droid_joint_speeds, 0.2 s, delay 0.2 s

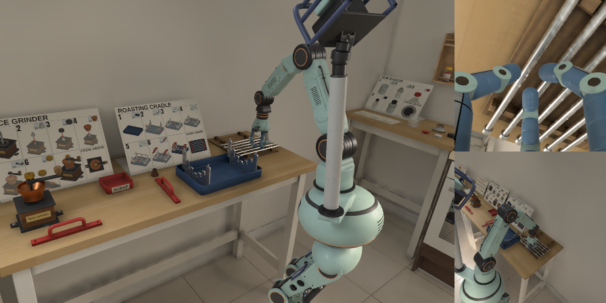R joints 23 19 113 4 42 -6, 395 -174 962, -1 0 -100, 94 -34 -1, 22, tips 0 -19 146, 16 10 146, -16 9 146. Torso joints 281. Base. Camera -305 1291 1604, 48 -79 -39, -84 -54 6

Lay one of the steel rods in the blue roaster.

[0.00, 0.01, 0.01, 0.00, -0.02, 0.00, 0.85, 0.000, 0.000, 0.000, 0.000, 0.000, 0.000, 0.000, 0.000, 0.000, 0.000, 0.000, 0.000, 0.00]
